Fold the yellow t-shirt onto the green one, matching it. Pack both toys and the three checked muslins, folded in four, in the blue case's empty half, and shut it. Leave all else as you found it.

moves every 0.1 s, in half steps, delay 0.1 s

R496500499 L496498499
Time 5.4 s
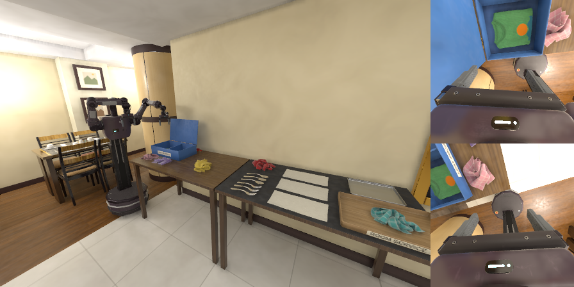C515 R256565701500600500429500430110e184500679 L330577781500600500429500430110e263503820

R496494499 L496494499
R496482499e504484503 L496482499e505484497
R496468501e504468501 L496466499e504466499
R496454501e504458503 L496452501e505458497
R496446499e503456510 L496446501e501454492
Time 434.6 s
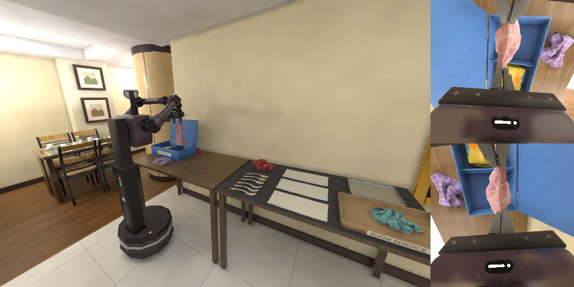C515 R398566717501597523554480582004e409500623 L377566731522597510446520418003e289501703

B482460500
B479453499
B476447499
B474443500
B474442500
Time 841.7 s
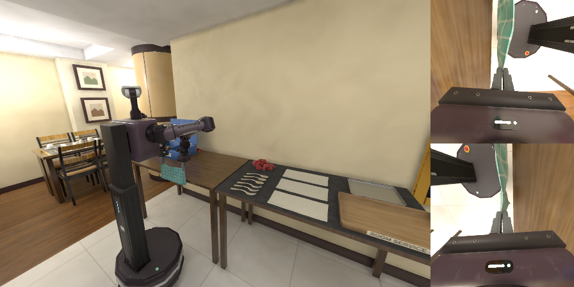C515 R428641562489599491555514582002e482540522 L373641598495599487445487418002e319539640

hold
R508504515 L510504515
R520508533 L522508533
R525510540 L525510540
R525510538 L525510540
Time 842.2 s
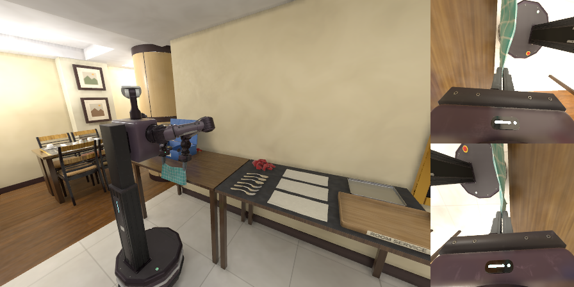C515 R431642567489599490555514582002e482541524 L376642603495599487445486418002e321540640

R523512535 L523512537
R521514535 L521514535
R521516535 L522516533
R523516535 L521518535
R523516535 L523516537
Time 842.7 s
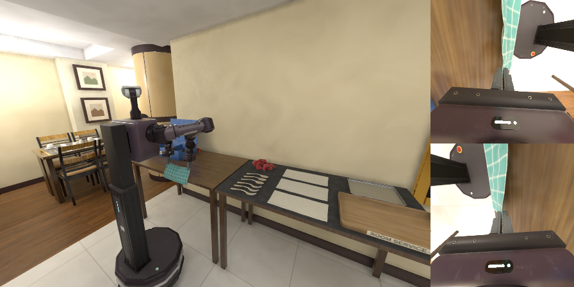C515 R438646577489599490555514582002e480543530 L383646613495599487445486418002e325542640

R523518535 L523516535
R523518535500500500500 L522518533498498500500
R523518535498500500500e485508534 L521520535
R521520535498500502500e485506534 L523520537498500502500
R521520537 L523520535
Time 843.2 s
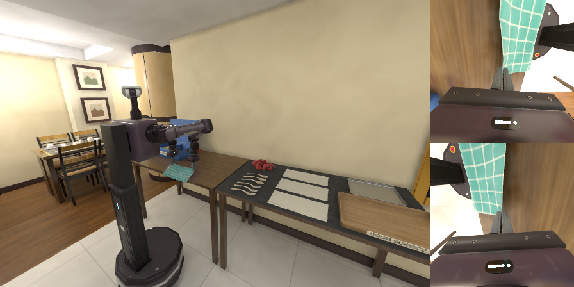C515 R445652588489599489555515582002e477545537 L390652624495599485446485417002e331546639

R523522535498500502500 L523520535498500502500
R523520535 L521520535
R521518535496500501500 L521520535496500501500e544510486
R521516535494500503500 L523518535494500503500e551514485
R523516535493500505500 L523516537493500505500
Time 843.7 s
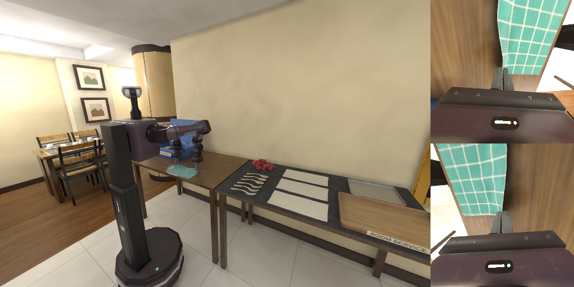C515 R451658598486598486554520582002e472549547 L397658634492598482446480418002e341550637

R523516535493500505500 L519516535493500505500
R517512524494500503500 L517510524495500503500
R510504515496500501500 L512504516498500502500
R506502513498500502500 L506502513498500502500
R507502511498500502500 L505502511497500504500
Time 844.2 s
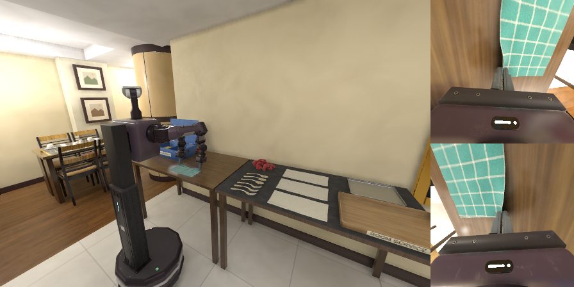C515 R457661606482596480553526580002e465554556 L402661642489597477447474419002e351554632

R503500506 L503500505498500502500
hold
L498498500
hold
hold
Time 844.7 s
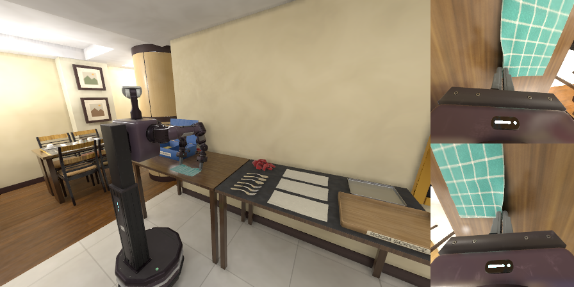C515 R458662607482596479553527580002e464554557 L403662644488596475447473420002e353555631

hold
hold
R499498496 L497500495
R497498494 L495498493
L495498495
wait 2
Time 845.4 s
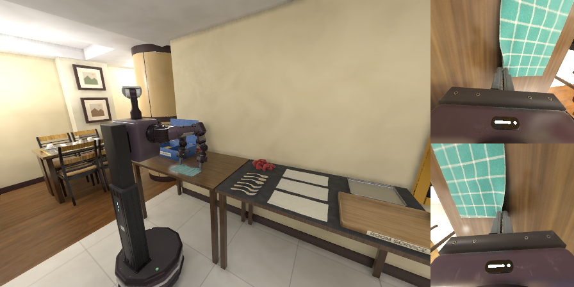C515 R458661607482596479553527580002e464554557 L403662643488596475447473420002e352555631

hold
R500498500 L500498500
R504496503500500500510 L501496504500500500510
R503496506500500500507 L503496506500500500507
R505496509500500498516 L505496507502500500516
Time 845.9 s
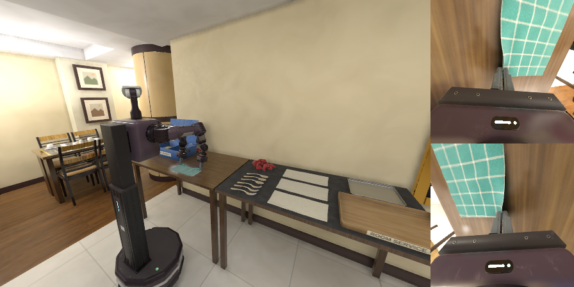C515 R459661609482596479553527580002e463554558 L404661645488596476447473420011e354555631

R505496507502500498500 L505496509502500498500
R505496507502500498525 L503496508502500498515
R505496509502500498500 L503496508
R505496509502500498511 L505496509502500498526
R505496507 L505496509
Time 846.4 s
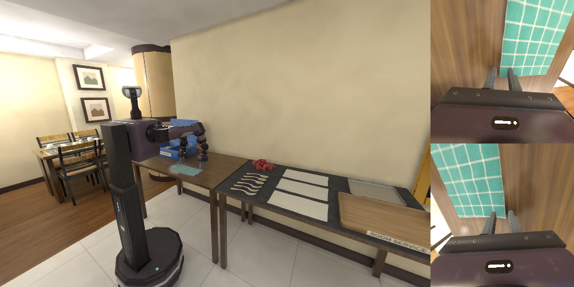C515 R460661611483597481554525581036e462554559 L406661648489597477446475419036e356555630

R505494507502500498505 L505494509502500498505
R505486507506500497500 L503484506506500497500
R503474506511500493504 L501472506511500493504
R503466505511500491500 L501468504511500491500
R501468504511500493500 L501470504511500491500
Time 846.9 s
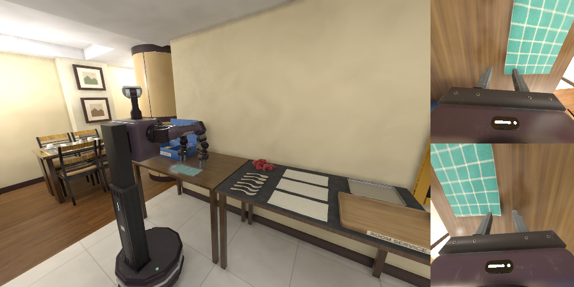C515 R462656614488598488555517582045e465550556 L408656650493598484445483418045e351551632

R501480504506500497500 L500482502
R500494500
hold
L498498498
R495496495502502498507 L499496496500500500507
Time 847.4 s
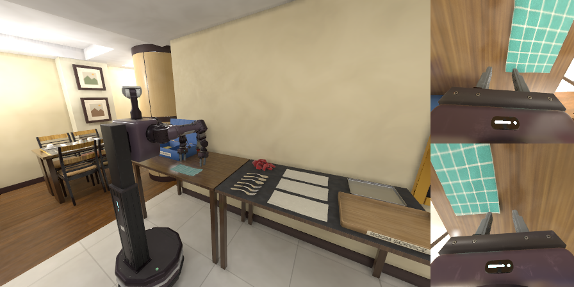C515 R463654615489599490555514582045e466549554 L408654651495599487445486418045e349549633

R484486484505510497500 L503486492505508497500
R471476474507518495513e529482466 L510474489507518493513
R466470469511520493500e530480458 L514470490507522491500
R466470469511522493511e526482459 L514470490508522489511
R466470471511522495500e521488463 L514470490509522491500
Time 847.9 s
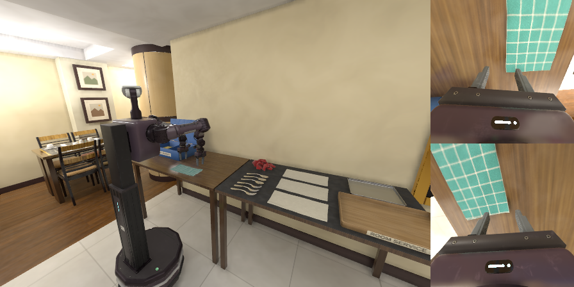C515 R456648608493600499568505573064e474544544 L411648649500600492432495427064e346544634

R463470473509522495500e519492466 L515472490507522491500
R460476470505526497500 L519476482503526494500
R454478469502530500500 L519478476501530496500
R452480469502532502500 L520480472498532498500
R449480471502532502500 L520478470496532499500
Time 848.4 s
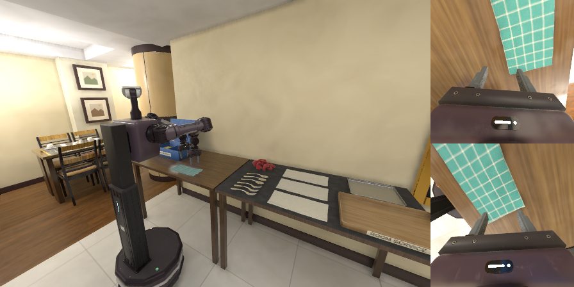C515 R444641601496600506585500553064e478543536 L417641644504600494415500447064e347539633

R453480473502532502500 L518478468496532499500
R455480478502532500500 L515480464498532498500
R456480480502532500500 L513480461498534498500
R456480482502534502500e497492506 L513478463496532499500
R460480484502534500500e494492511 L512480459496532499500
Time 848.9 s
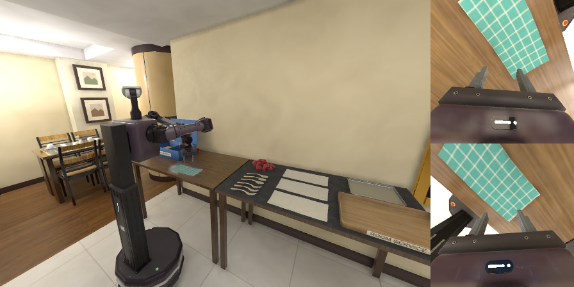C515 R432636595497599510597500523064e478542535 L422636634502600491403500476064e352534629

R461478487502532500500 L508480457498532500500
R461480487502532500500 L506480454498532500500
R465482489502530500500 L506480456496530499500
R478488495502518500500 L504488474498518500500
R492494497 L499496492
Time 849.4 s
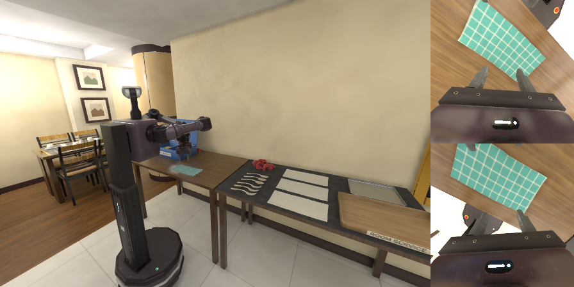C515 R423631592500599512600500497064e476542539 L424631623499599488400500503064e355530626

hold
hold
hold
hold
B500503497
B501511488
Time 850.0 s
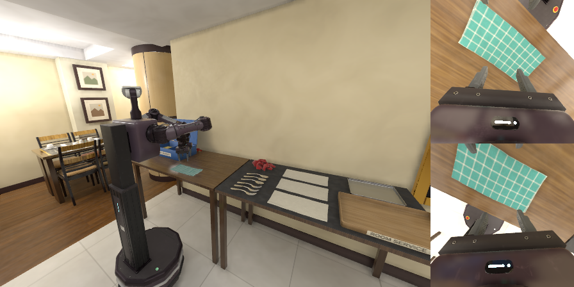C515 R423631592500599512600500497064e476542538 L424631624499599488400500503064e355530626

B503523474
B506534461
B508543450
B509551442
R498500500 B510556435
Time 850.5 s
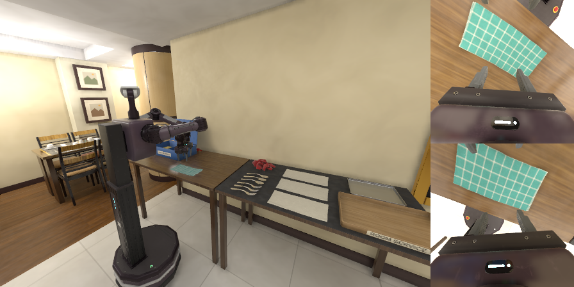C515 R420631594502599512599500483064e463541533 L425631625498599488401500517064e357530639

B511559431
B511560430
B511559431
B510555436
B509550443
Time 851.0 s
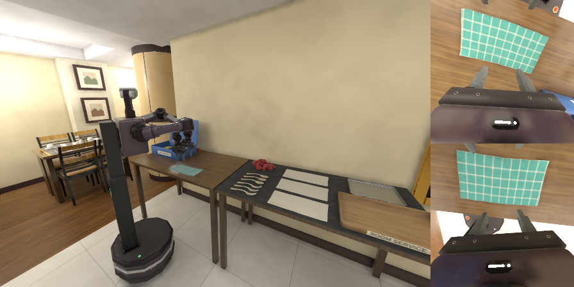C515 R414631598505599511591500458064e440542528 L427631627495599489409500542064e366530658

B507542451
B505532462
B503521475
B502510488
hold
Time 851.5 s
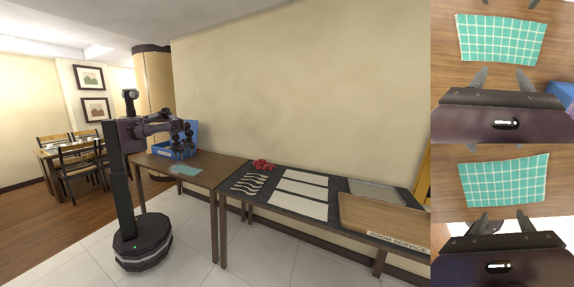C515 R412631602507599510583500445064e428542528 L429631628493599490417500555064e372530666

hold
hold
hold
hold
R499532504 L498530500
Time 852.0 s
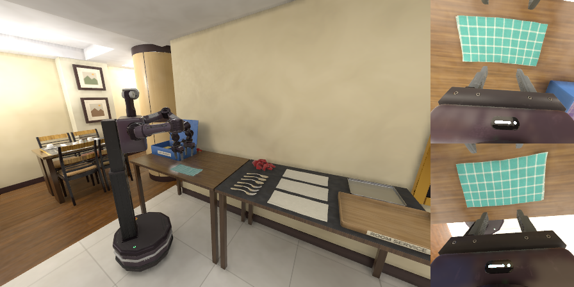C515 R412631601507599510583500444064e428542528 L429631628493599491417500555064e372530666

R505564507 L499564496
R507576507 L499576496
R507572507 L501574496
R503572505e502534516 L499572496
R503570505 L496570497498500498500
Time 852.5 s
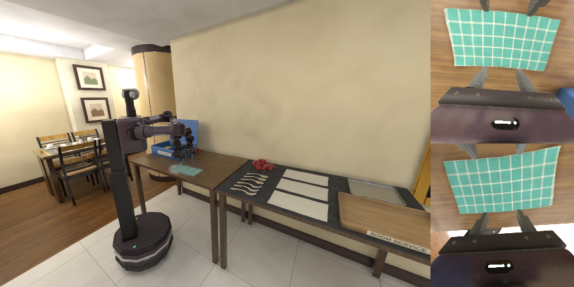C515 R414649603506599510583500444064e429552532 L430649627493599490417499555064e376542663

R501558504 L498558500
R498546502 L498544500
R496528499 L498526500e505532497
R498512500 L498514500e500524498
R498506500 L496508501e502516498
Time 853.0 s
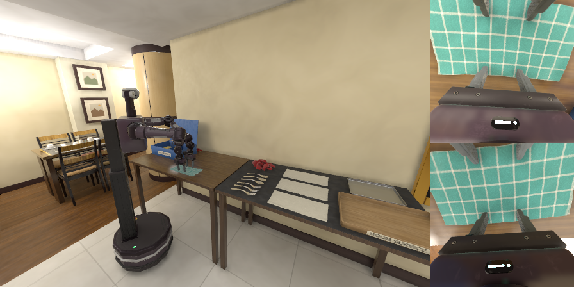C515 R415662604507599510583500445064e429559534 L430662626493599490417500555064e377551662

R498506500 L498504500
L498502500
hold
hold
R498502500500500500493 L496500499500500500493
hold
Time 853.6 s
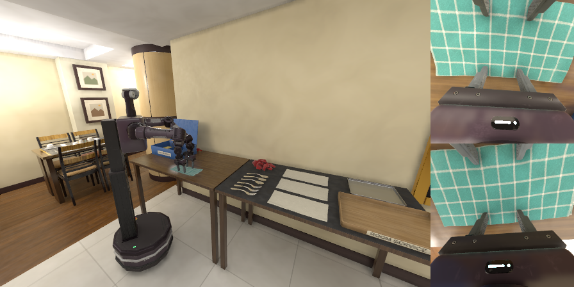C515 R415663604507599510583500445064e429559534 L430663626494599490417500555064e377552662

hold
R498502500500500500504 L498500500500500500504
hold
L498500500500500500503
R498502500500500500497 L498500502500500500497
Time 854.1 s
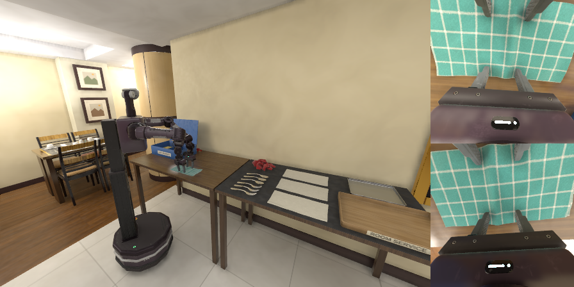C515 R415663604507599510583500445058e429559534 L430663626493599490417500555060e377552662

hold
hold
L498500500500500500493
L498500500500500500504
hold
R498502500500500500496 L498500500498500500497
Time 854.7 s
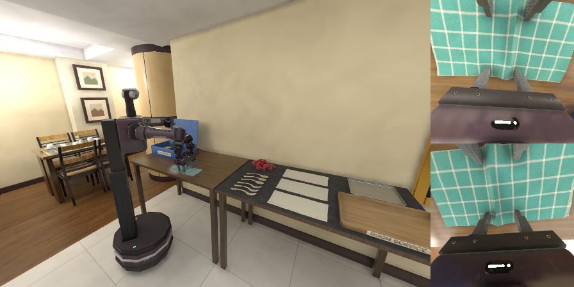C515 R415663604507599510583500445055e429559534 L430663626493599490417500555053e377552662

hold
L496500501500500500500
hold
L498500500
hold
hold
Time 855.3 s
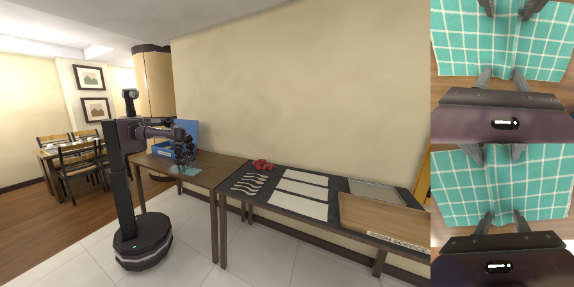C515 R415663604507599510583500445051e429559534 L430663626493599490417500555050e377552662

R498502500500500500495 L498500500500500500496
hold
hold
hold
hold
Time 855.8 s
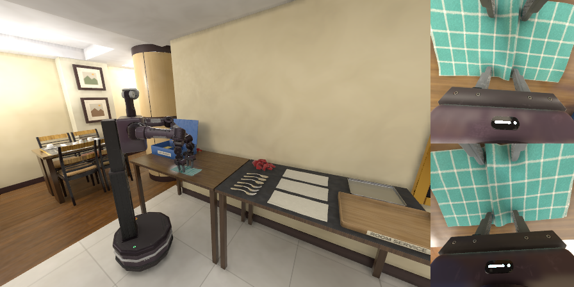C515 R415663604507599510583500445046e429559534 L430663626493599490417500555046e377552662

hold
R498502500500500500496 L498500502500500500496
hold
hold
hold
hold
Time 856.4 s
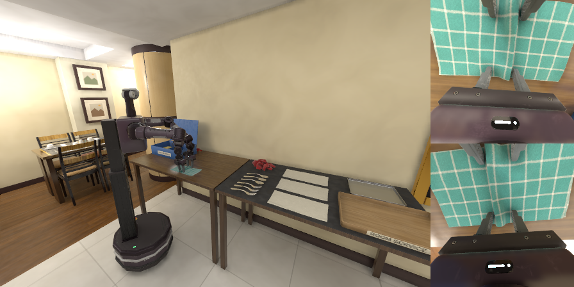C515 R415663604507599510583500445042e429559534 L430663626493599490417500555043e377552662

hold
R498502500500500500496 L498500500500500500495
hold
hold
hold
